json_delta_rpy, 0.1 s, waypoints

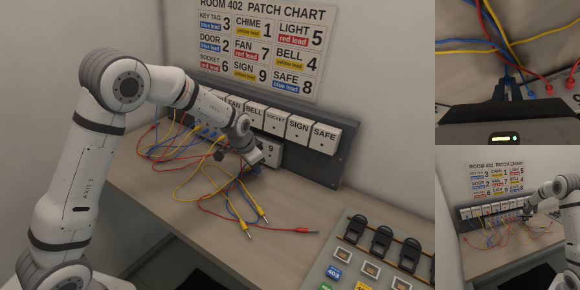R 583 -317 40, 36 -28 -89, 72 69 7, 13. Camera -184 -403 608, 81 23 -53, 29 -96 2

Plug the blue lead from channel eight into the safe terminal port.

{"arm": {"position": {"x": -18.0, "y": -3.8, "z": 41.7}, "rotation": {"roll": -0.2, "pitch": -0.2, "yaw": 0.1}, "grip": 0.00}}
